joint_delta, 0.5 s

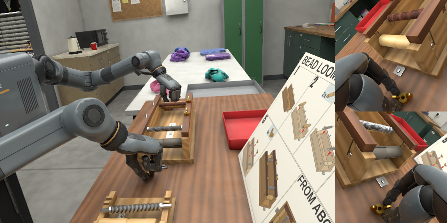R joints 28 68 -32 128 58 -61 30, 544 -170 16, 2 6 -100, 87 49 5, 0, tips 16 38 122, 24 56 125, 6 45 64, -14 43 57. L joints 11 65 -2 114 75 -71 -3, 550 337 17, -2 -4 -100, -86 51 0, 0, tips 16 -34 123, 24 -55 125, 6 -45 64, -14 -42 57. Torso joints 543. Camera 686 -702 370, -14 93 -34, 99 11 -10

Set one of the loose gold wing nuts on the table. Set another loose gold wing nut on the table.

R500500499500500500500520t502480501i501509500m500499510r500498508 L501500500500500500500511t501507501i501490500m500501509r500502509
